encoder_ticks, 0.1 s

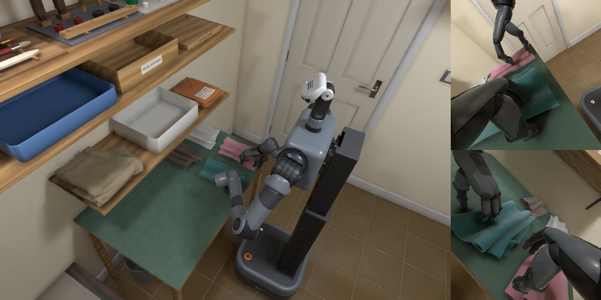R joints -15 50 -51 127 -17 -55 62, 347 -152 68, 1 -1 -100, 99 16 0, 60, tips 16 8 123, 27 85 125, 6 85 124, -16 85 121. L joints 10 41 -54 110 52 -47 -33, 381 40 19, 0 -4 -100, -15 99 -4, 49, tips 17 -14 123, 27 -80 125, 6 -79 124, -16 -80 121. Torso joints 749. Base. Camera -8 998 1365, 29 -64 -71, -88 -47 7
1873,2622,1468,3492,1852,1418,2754,60,16,8,123,27,85,125,6,85,124,-16,85,121,2167,2512,1428,3300,2642,1514,1668,49,17,-14,123,27,-80,125,6,-79,124,-16,-80,121,749,0,0,2048

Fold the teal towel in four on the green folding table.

1873,2622,1468,3491,1853,1418,2754,60,17,9,123,27,85,125,6,86,124,-16,85,121,2168,2509,1427,3294,2643,1516,1665,51,17,-13,124,26,-79,125,6,-81,125,-15,-80,121,749,0,0,2048
